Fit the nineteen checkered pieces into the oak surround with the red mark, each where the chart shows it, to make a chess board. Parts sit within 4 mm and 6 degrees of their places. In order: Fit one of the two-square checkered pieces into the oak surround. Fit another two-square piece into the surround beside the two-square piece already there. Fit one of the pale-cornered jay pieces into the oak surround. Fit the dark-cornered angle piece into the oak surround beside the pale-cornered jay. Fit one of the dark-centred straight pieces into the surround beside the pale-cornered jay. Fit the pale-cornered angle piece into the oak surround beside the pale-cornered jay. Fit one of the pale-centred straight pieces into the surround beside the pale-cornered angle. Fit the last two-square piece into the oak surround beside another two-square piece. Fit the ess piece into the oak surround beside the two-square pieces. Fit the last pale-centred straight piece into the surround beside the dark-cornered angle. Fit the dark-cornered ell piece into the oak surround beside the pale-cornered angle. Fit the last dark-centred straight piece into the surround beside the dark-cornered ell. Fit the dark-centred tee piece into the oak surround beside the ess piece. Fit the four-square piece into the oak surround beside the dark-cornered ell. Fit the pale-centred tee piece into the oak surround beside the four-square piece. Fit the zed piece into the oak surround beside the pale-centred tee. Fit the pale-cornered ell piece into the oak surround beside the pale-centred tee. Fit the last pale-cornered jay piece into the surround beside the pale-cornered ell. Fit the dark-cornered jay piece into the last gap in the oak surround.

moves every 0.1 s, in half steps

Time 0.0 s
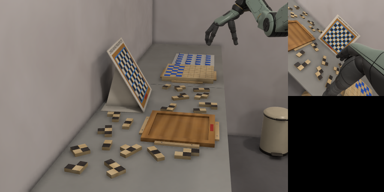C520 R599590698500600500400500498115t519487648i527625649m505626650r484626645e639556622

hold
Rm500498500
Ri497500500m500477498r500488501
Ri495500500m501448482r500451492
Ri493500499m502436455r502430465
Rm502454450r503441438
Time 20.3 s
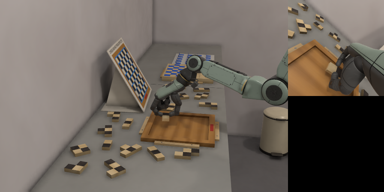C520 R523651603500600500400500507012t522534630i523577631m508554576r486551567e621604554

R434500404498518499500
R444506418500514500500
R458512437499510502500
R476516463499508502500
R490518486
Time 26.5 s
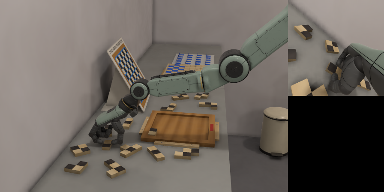C520 R464663560497600500401497510016t522531628i523581630m508552589r487549579e577580546

Rt500503499i500498499
Rt501506498i501495498m500500497r500500497
Rt500501500i500498500m500500501r500501500
Rt500502501i500497501r500500501
Rt500500501i500499500m500500501r500500501
Rt500502499i500497499m500500498r500500498
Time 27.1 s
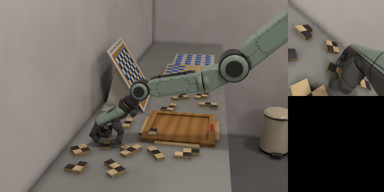C520 R464663560496600501401496510012t523535629i523578630m508553589r487548579e577579546

Rt500503499i501496499m500500496r500500497
Rt500505498m500500496r500500497
R500498500i501495499m500500497r500501497
R500494500t501507498i501494498m500500497r500501497
R500488500
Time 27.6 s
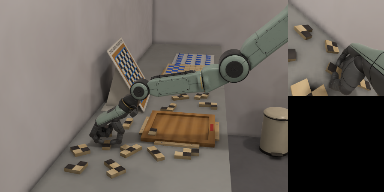C520 R464662560497600501401497510012t522534628i524578630m508553584r487549575e577580546

R500480500t501508497i501493497m500500498r500500498
R500476500i501492497m500500498
R500478500t500509496i501491496r500501498
R500484500
Rt501510496i502490496m500500499
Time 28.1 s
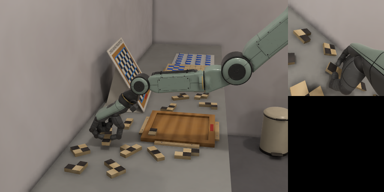C520 R464657560496600501401496510012t522535629i523578630m508553581r487550572e579582546

hold
Rt501512495i502489495m500501498r500500499
hold
R503496499500502500500t501513495i502488495m500500498r500500498
R511488502500508500500
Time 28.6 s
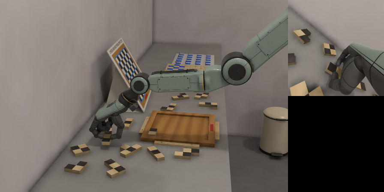C520 R464656560497600501401496511012t523535629i524577631m508553579r487550570e580582546

R520480506500518500500t501514494i502487494m500500498r500501498
R538476511500534500500t501515493i501486493
R557480516500546500500
R566488519500554500500
R567496522500560500500
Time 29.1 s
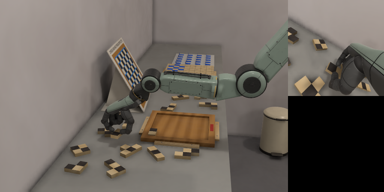C520 R476651563496600501410496544012t522535629i523577631m508553577r487551569e593593541

R571500523501562498500t502516493i503485493m500501499r500500499
R574502522501564498500
R576502523503566499500
R576500523502566497500
R575500525502566497500
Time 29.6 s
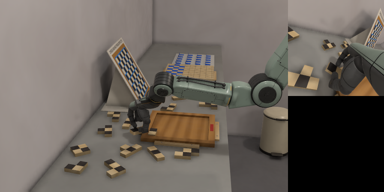C520 R497651570497600503452496588012t523535629i524577631m508554576r487551568e603599537

R573502524502566497500
R574502522502564497500
R571500523499562497500
R562506519499554497500
R548512514502542497500
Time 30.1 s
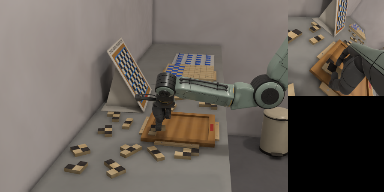C520 R515652576499600504504496600012t523535629i524577631m508554576r487551568e604599536

R529518510501526496500
R513520506499512497500
R503514502
hold
hold
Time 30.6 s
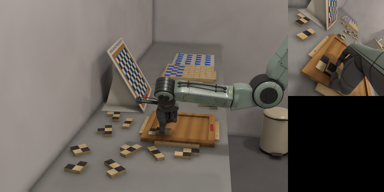C520 R520656578501600505520495598012t523535629i524577631m508554576r487551568e604599537

R501502498498500499500
R498506499497498498500
R498506499
R500506500
R502508501
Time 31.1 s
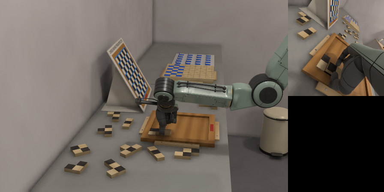C520 R520657577502600503519496598012t523535629i524577631m508554576r487551568e603599537

R500508500
R500510500
R500512500
R500512500
R500508500
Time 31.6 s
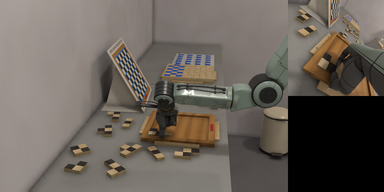C520 R520660577502600503519496598012t523535629i524577631m508554576r487551568e603599537

R498502499
R497500498
R495500497
hold
hold
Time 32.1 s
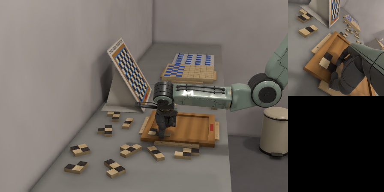C520 R520660577502600503520496598012t523535629i524577631m508554576r487551568e602599537

R498500499
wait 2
R499500497
Rt501512495i502489495
Rt500504498i500496498
Rt500499500i499500500
Ri500501500
Rt500498500
Rt500498500i500502500
Rt500496500i500503500
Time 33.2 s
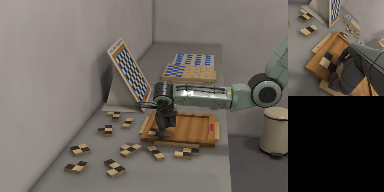C520 R519660577502600503519496598014t523533629i524579631m508554576r487551568e602599537

Rt500496500i499505500m500499503r500499503
R500502500m500499507r500499506
Rm500500507r500499506
Ri500500499m500500507r500499507
Rm500499506r500498505
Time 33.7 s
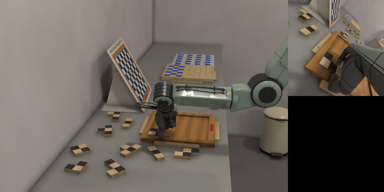C520 R519661577502600503519496598020t523530629i523584631m508554584r487550575e602599537

R500498500r500499504
Rm500499503
R500496500r500500502
R501486498500498500500m500500501
R502474497500496500500
